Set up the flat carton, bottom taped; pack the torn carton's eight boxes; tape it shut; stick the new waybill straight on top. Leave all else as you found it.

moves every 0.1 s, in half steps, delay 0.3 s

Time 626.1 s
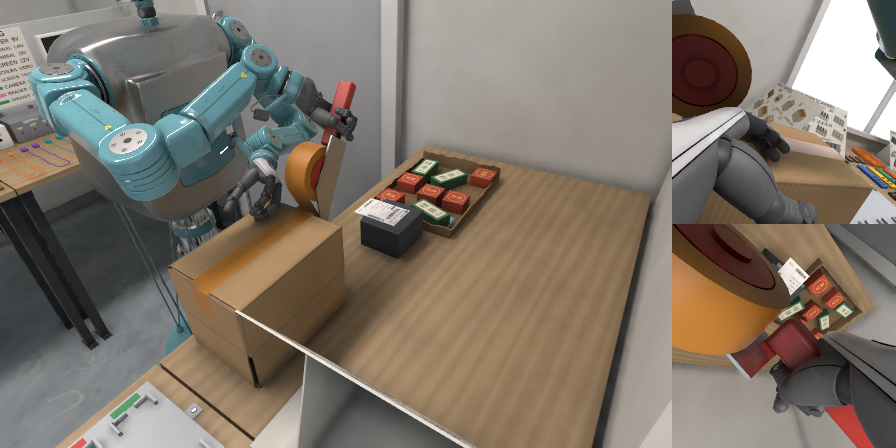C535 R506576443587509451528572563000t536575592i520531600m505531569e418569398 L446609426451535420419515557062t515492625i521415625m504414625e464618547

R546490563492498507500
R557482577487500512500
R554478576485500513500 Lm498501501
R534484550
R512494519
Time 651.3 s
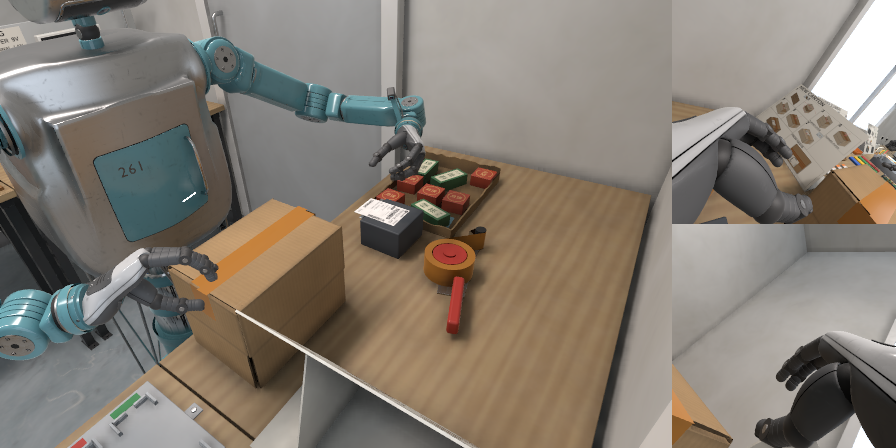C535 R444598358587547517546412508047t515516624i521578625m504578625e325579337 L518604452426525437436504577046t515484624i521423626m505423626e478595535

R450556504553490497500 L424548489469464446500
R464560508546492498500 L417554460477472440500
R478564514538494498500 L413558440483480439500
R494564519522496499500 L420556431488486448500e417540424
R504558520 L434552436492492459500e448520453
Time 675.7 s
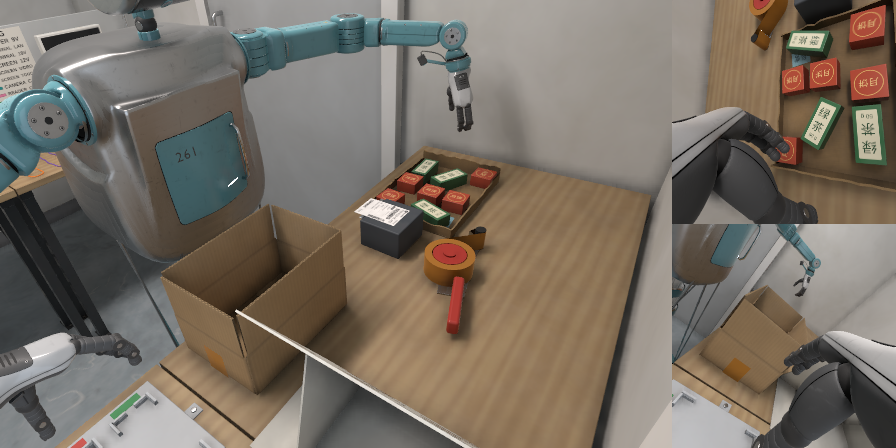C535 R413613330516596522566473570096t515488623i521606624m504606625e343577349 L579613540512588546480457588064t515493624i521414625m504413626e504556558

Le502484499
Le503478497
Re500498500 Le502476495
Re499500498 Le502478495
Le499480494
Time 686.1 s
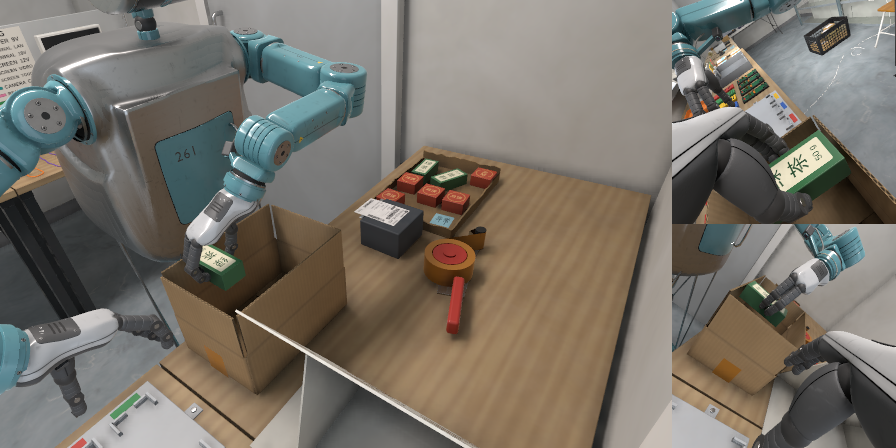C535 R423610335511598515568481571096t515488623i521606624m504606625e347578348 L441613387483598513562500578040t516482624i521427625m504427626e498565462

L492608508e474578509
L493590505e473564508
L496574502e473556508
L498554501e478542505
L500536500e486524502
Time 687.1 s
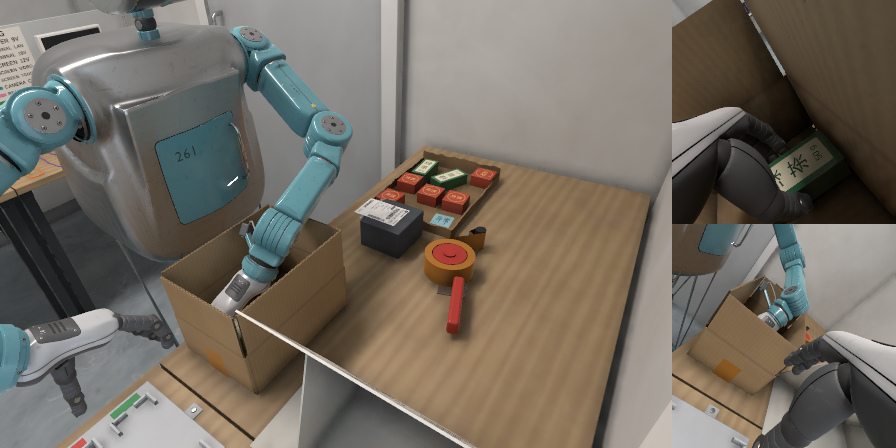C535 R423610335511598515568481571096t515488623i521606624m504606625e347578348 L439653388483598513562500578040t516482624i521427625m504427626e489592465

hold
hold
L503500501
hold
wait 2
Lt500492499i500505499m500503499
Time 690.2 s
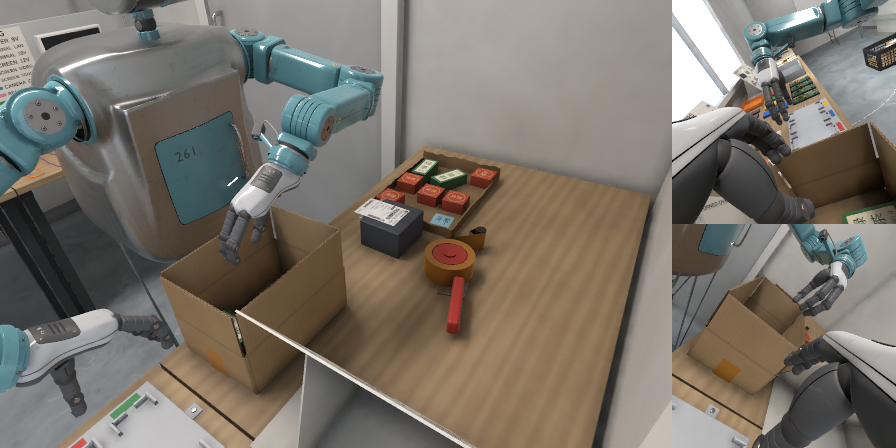C535 R423610335511598515568481571096t515488623i521606624m504606625e347578348 L460599383464593489530522593054t515488624i521419625m504419625e508571478

L659506548476440535500e504536603
L651510565477444532500e497528602
L642512580478450525500e491524598
L634516592480456520500e485520596
L626520602481458517500e482512593
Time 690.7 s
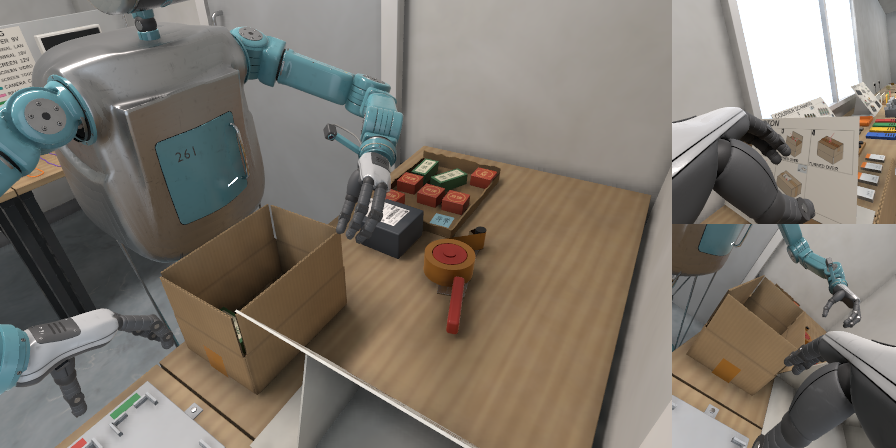C535 R423610335511598515568481571096t515488623i521606624m504606625e347578348 L498596386454572448470543585054t515488624i521419625m504419625e513583506

L605520600483464512500e482502584
L575516585488474507500e478512564
L556514572491482504500e468534547
L551514567491484504500e461544537
L551516582490482502500e449556538
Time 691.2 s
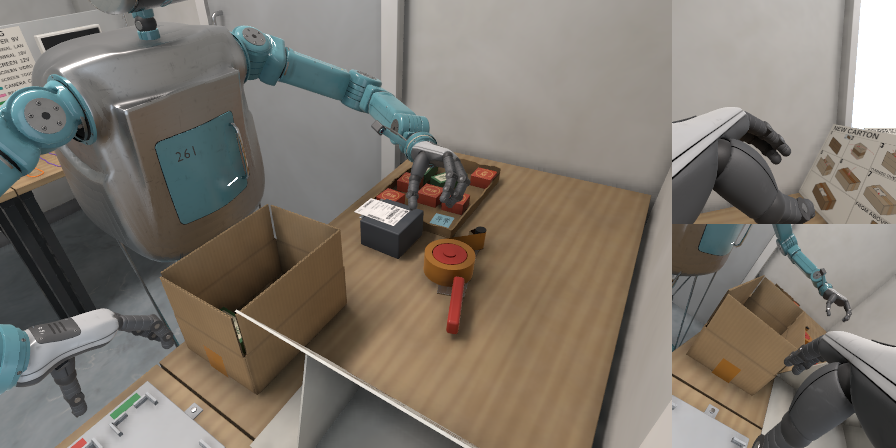C535 R423610335511598515568481571096t515488623i521606624m504606625e347578348 L534599408470551419430546555054t515488624i521419625m504419625e510587531

L554520603491482500500e434564540
L554526623492482497500e425564539
L550530640494486496500e422556536
L540536651495490493500e428544534
L524540655500496491500e436528534
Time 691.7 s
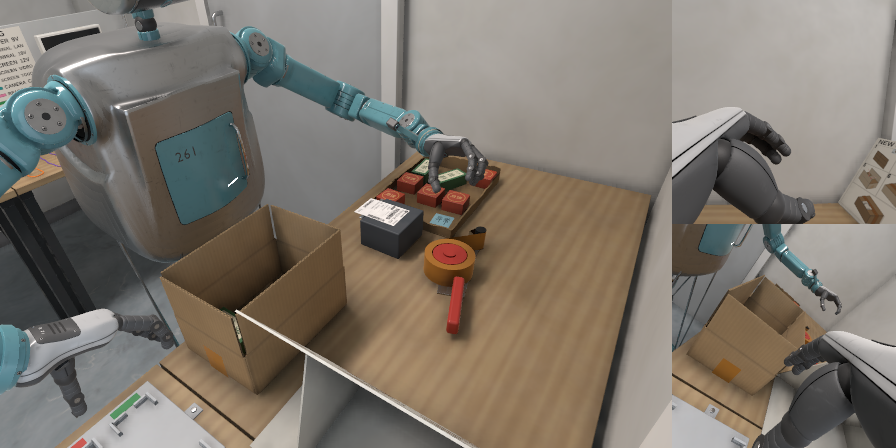C535 R423610335511598515568481571096t515488623i521606624m504606625e347578348 L551603432485542410420548535054t515488624i521419625m504419625e498599542

L511544655509504490500e453508538
L501550650520512491500e474482546
L493556647531518497500
L487558644542522501500
L486558642555522506500
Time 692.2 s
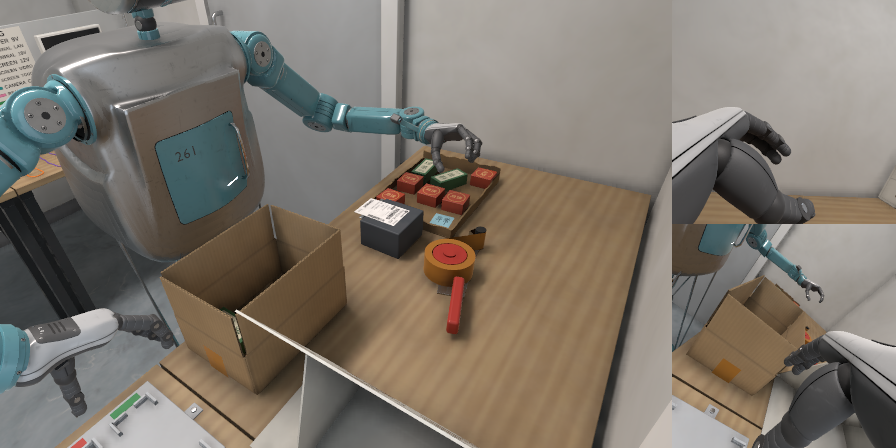C535 R423610335511598515568481571096t515488623i521606624m504606625e347578348 L560612472494542409421553530054t515488624i521419625m504419625e480608553

L489554640572520514500
L499546636583512520500e537382549
L509528625587498523500
L514514607584488522500
L517510584573484518500
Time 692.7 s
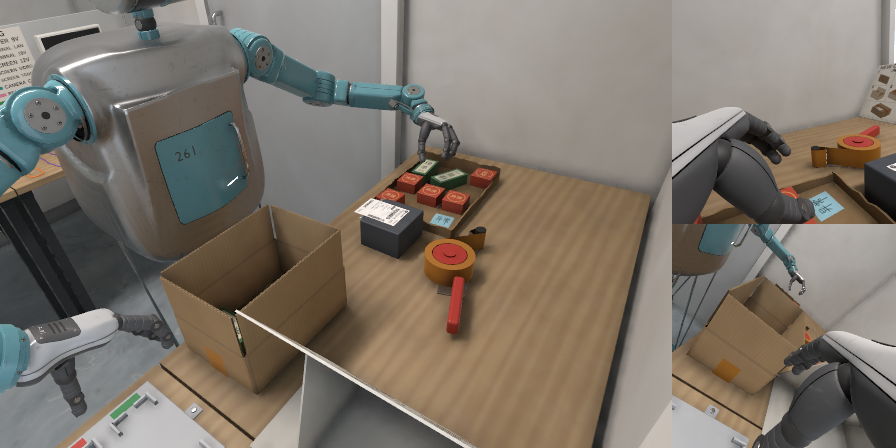C535 R423610335511598515568481571096t515488623i521606624m504606625e347578348 L557628511479574437427532561054t515488624i521419625m504419625e482592567

L519516564556486513500
L513528540534492507500e515510485
L506532519516496502500e504532489
L501522506e500520496
L501506502502500499500
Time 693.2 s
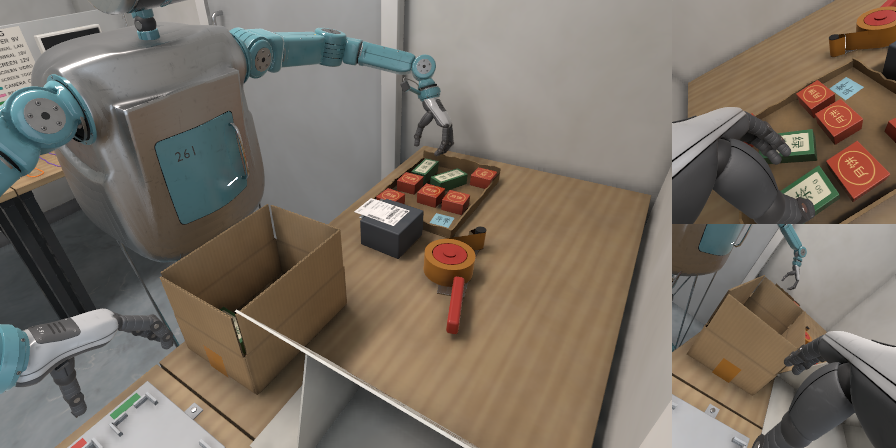C535 R423610335511598515568481571096t515488623i521606624m504606625e347578348 L560634539466594493422476557054t515488624i521419625m504419625e491567571

hold
hold
L500518500
L500538500
L498556501
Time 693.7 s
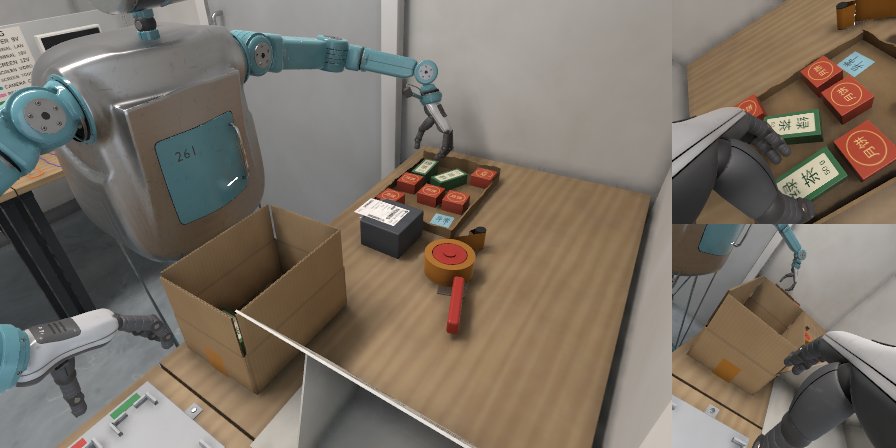C535 R423610335511598515568481571096t515488623i521606624m504606625e347578348 L560639542465594499421471554054t515488624i521419625m504419625e491571569

L501558502
L500550500
L500536500
L498520501
hold
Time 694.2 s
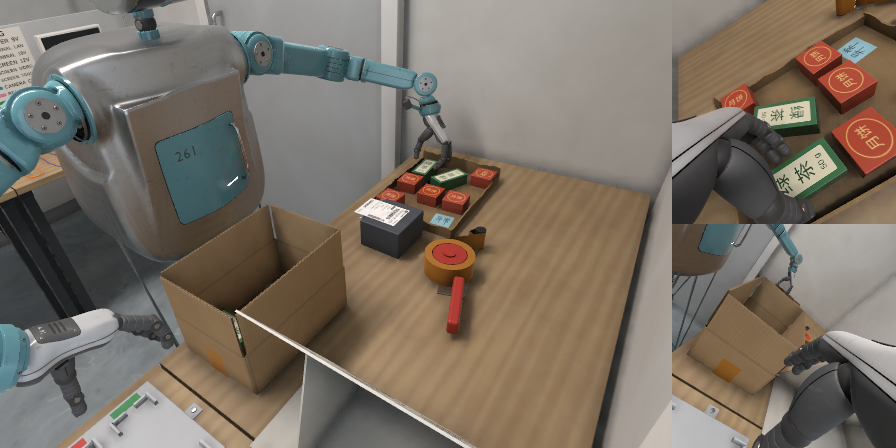C535 R423610335511598515568481571096t515488623i521606624m504606625e347578348 L560649542465594499421471554054t515488624i521419625m504419625e491579567

hold
Lt500497500i500503500m500502501
Lt500495500i500505500m500504500
Lt500495500i500505500m500505500
Lt500495500i500505500m500505500
Lt500500499i500501500m499500500
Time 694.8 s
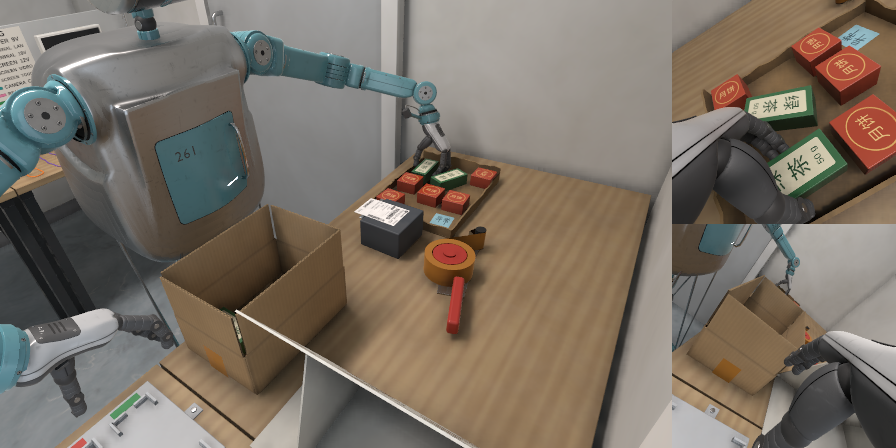C535 R423610335511598515568481571096t515488623i521606624m504606625e347578348 L560654542465594499421471554053t515487624i521420625m504419625e492582565

Lt500494499i500503499m500501499
Lt501487498i500507499m500503499
Lt501484498i500510499m500505499
L502496499
L502480499t501485498i500511498m500506499
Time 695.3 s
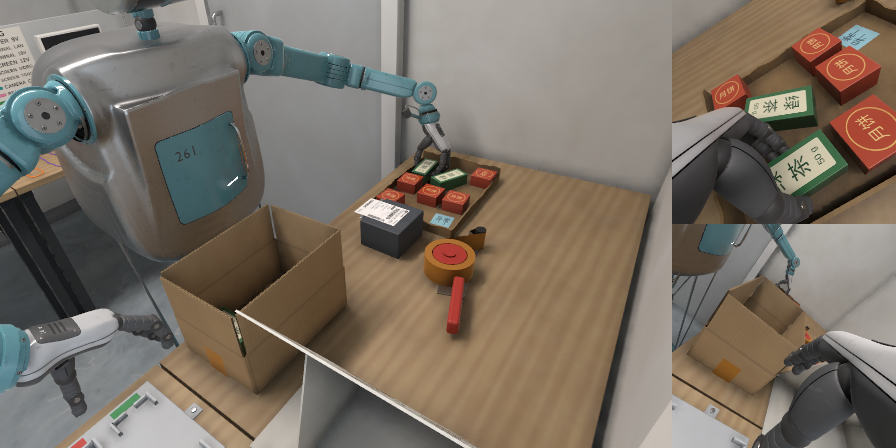C535 R423610335511598515568481571096t515488623i521606624m504606625e347578348 L560654542465594499421471554046t515484624i521424625m504422625e492582565

L502460499m500507499
L501438493496496495500
L505426481488490492500t501484497
L505436461479486487500e481458530
L502454445470486482500e468496527
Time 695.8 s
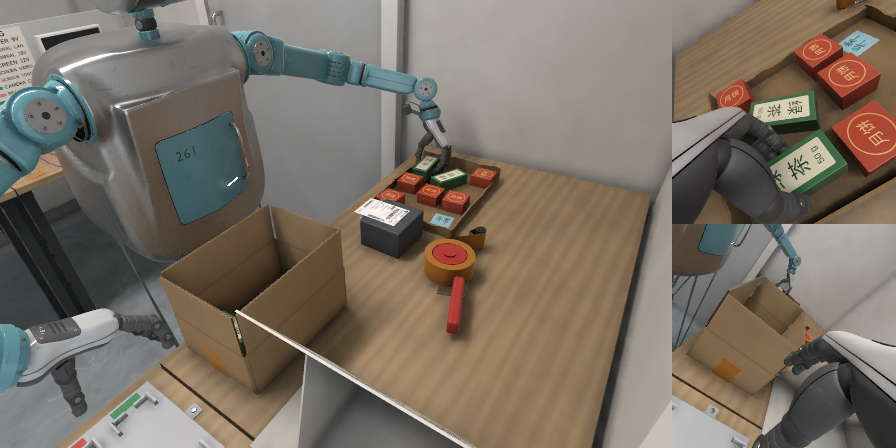C535 R423610335511598515568481571096t515488623i521606624m504606625e347578348 L560649542465594499421471554043t515482624i521425625m504423625e491579566

L499464439465488480500
L494456426457492477500
L482440399445500474500
L466432382434512474500
L454430376430522476500
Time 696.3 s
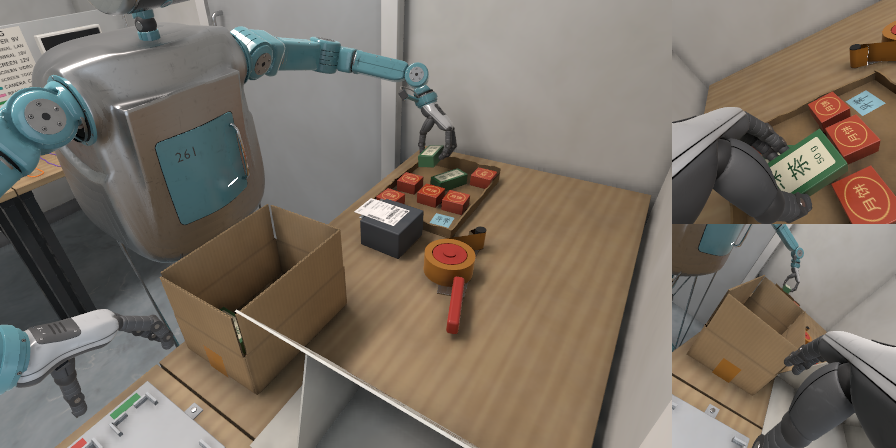C535 R423610335511598515568481571096t515488623i521606624m504606625e347578348 L562635530478595477413492549043t515482624i521425625m504423625e485574574

R500500500 L442432377434530479500e471594454
L431434377439538481500e484584444
L422436381444544483500e496574436
L412440384452550484500e509564431
L403444388459556485500e517550429
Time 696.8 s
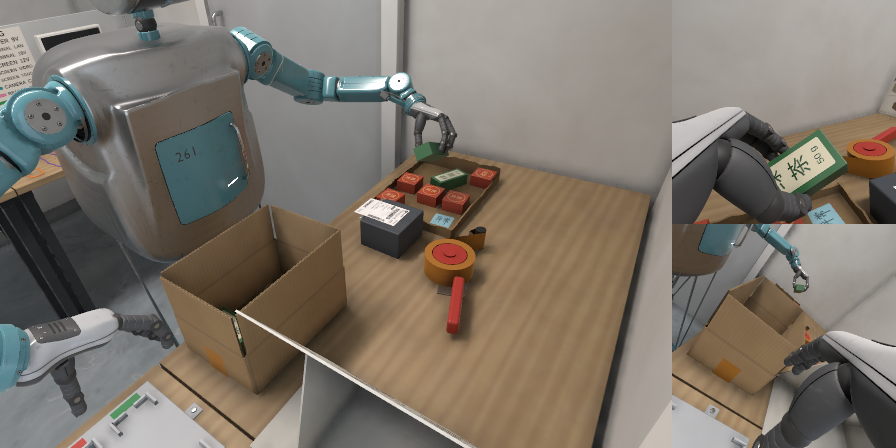C535 R423610335511598515568482571096t515488623i521606624m504606625e347578348 L553617499490572431423538550043t515482624i521425625m504424625e473597569

L395450391464560483500e525540428
L390458393474564481500
L382464395486566478500
L376470397495568474500
L373480399502568471500
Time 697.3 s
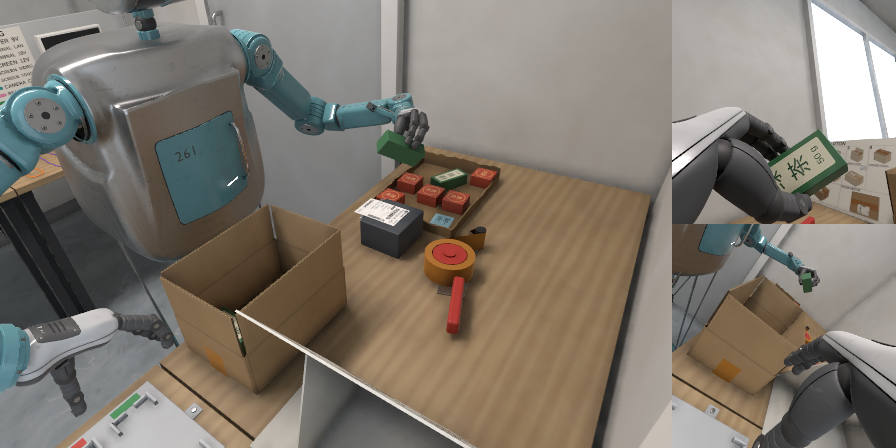C535 R423610335511598515568482571096t515488623i521606624m504606625e347578348 L528600468463542417456570556043t515482624i521425625m504424625e475612552

L373490399517566464500
L371498399535560454500
L379504403547550447500
L391510406552544440500
L403514407557530436500
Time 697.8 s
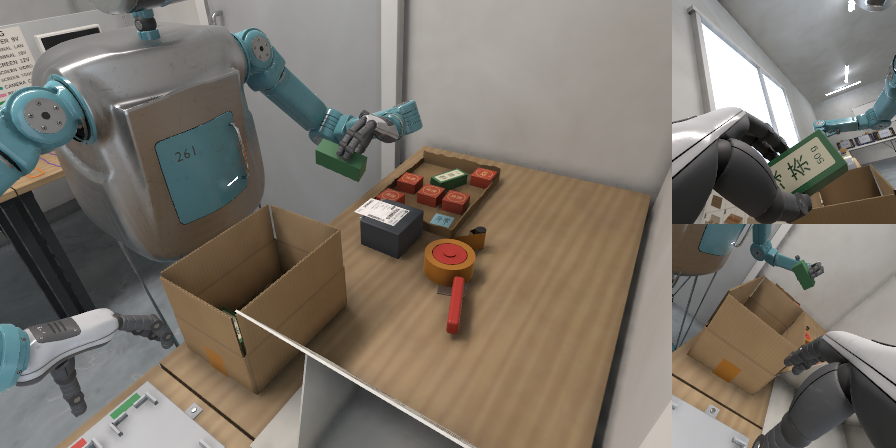C535 R423610335511598515568482571096t515488623i521606624m504606625e347578348 L494594442433554449511575565043t515482624i521425625m504424625e489613531

L408518405560512432500
L417520410554500435500e513398346
L432520420545494443500e488404359
L450518437536494453500
L467514454528496464500
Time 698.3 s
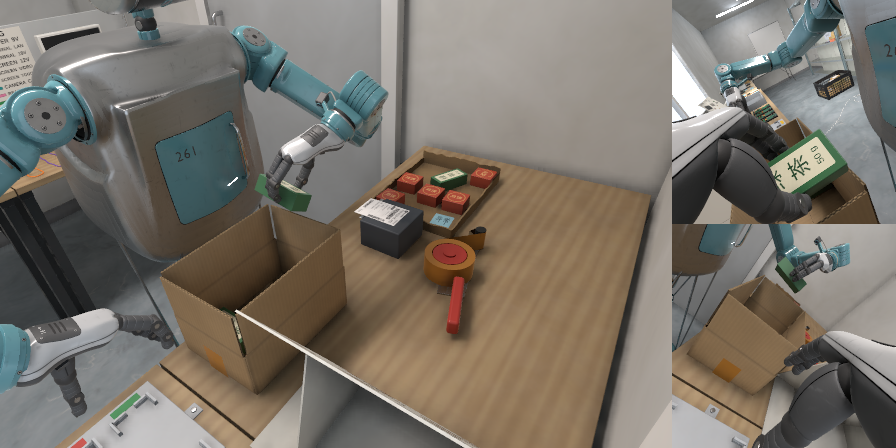C535 R423610335511598515568482571096t515488623i521606624m504606625e347578348 L467598420464593506562519576043t515482624i521425625m504424625e505594494

L481508471516496478500
L493504488506498489500
hold
hold
hold
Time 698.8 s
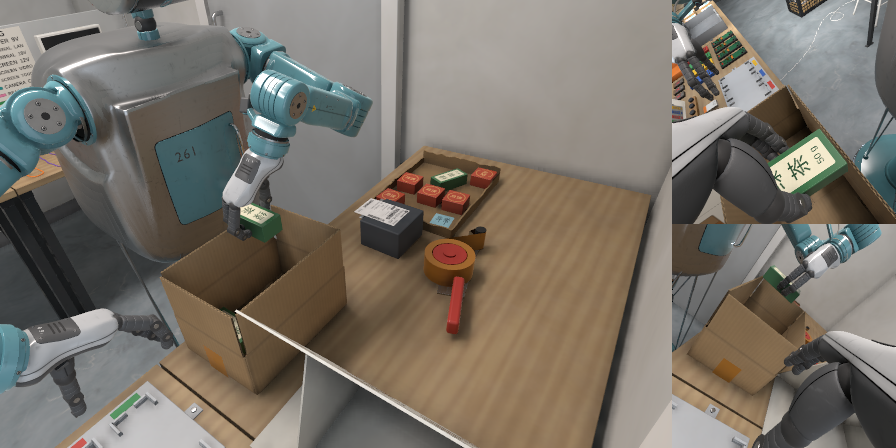C535 R423610335511598515568481571096t515488623i521606624m504606625e347578348 L455601406500594535559472576043t515482624i521425625m504423625e499576466

L500524500
L498548501501502502500
L501572502
L500586500500502500500
L500606500
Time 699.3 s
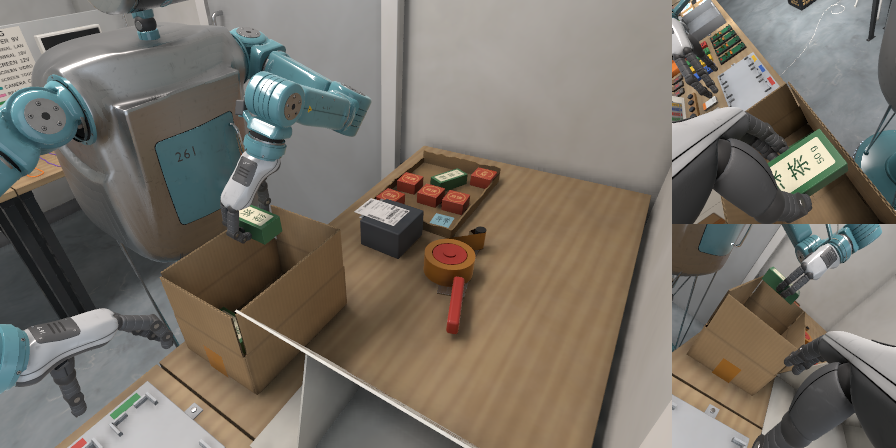C535 R423610335511598515568481571096t515488623i521606624m504606625e347578348 L455602405501594535558471576043t515482624i521425625m504423625e499577466

L498618501
L495618504
L492608508
L493590505
L496574502
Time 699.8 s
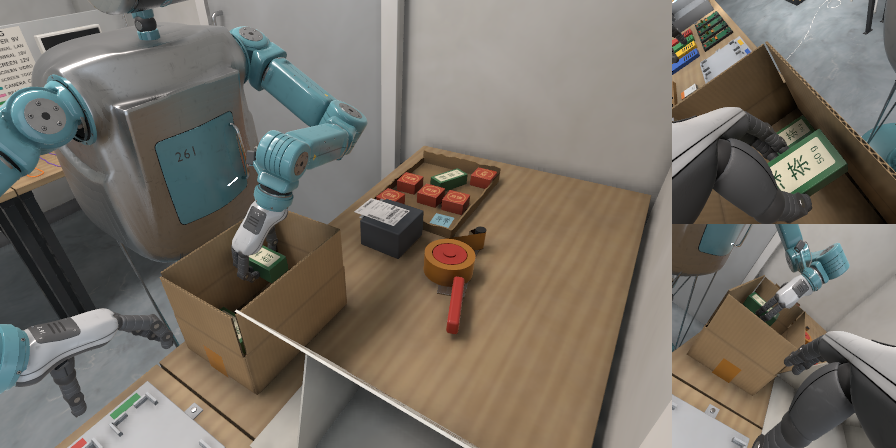C535 R423610335511598515568481571096t515488623i521606624m504606625e347578348 L455628405501593536559471575043t515482624i521425625m504423625e496589470

L498554501
L500536500
L500518500
hold
hold
